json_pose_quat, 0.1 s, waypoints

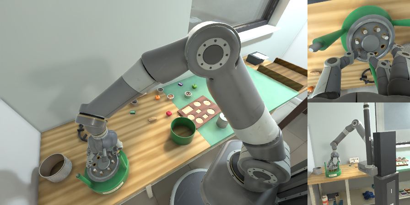R 546 297 133, 3 4 -100, 52 85 5, 2, tips 0 -13 175, 30 95 176, 0 13 177, -30 95 176. Camera 184 353 767, 48 -50 -72, -74 -67 -4
{"arm": {"position": [0.546, 0.297, 0.133], "rotation": [0.007, 0.271, 0.962, 0.025], "gripper": 0.002, "thumb": [0.000, -0.013, 0.175], "index": [0.030, 0.095, 0.176], "middle": [0.000, 0.013, 0.177], "ring": [-0.030, 0.095, 0.176]}}

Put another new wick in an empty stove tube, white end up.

{"arm": {"position": [0.546, 0.297, 0.128], "gripper": 0.000, "thumb": [0.000, 0.011, 0.162], "index": [0.030, 0.097, 0.175], "middle": [0.000, -0.025, 0.154]}}
